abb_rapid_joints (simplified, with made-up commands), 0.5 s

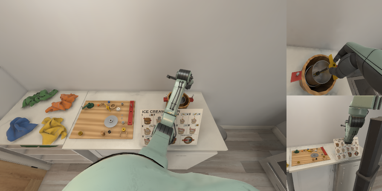R joints 51 39 86 -10 -88 10, 511 -565 250, -3 -3 -100, 43 -90 1, 8, tips 20 38 148, 21 76 150, 9 54 76, -13 52 68. Torso joints 804. Base. Head -25 49. Camera 101 -34 872, 60 -28 -75, -43 -90 0
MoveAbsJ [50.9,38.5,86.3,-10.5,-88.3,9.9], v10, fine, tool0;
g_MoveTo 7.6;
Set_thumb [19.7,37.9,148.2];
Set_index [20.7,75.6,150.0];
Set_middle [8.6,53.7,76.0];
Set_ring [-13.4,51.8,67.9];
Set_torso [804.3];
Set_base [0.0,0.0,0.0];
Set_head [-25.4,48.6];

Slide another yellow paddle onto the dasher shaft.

MoveAbsJ [50.9,35.9,85.8,-10.2,-83.8,10.0], v60, fine, tool0;
g_MoveTo 0.0;
Set_thumb [20.7,46.3,145.6];
Set_index [22.3,66.7,147.1];
Set_middle [8.5,53.4,76.1];
Set_ring [-13.4,51.1,68.1];
Set_base [0.1,0.0,0.0];
Set_head [-25.3,48.6];
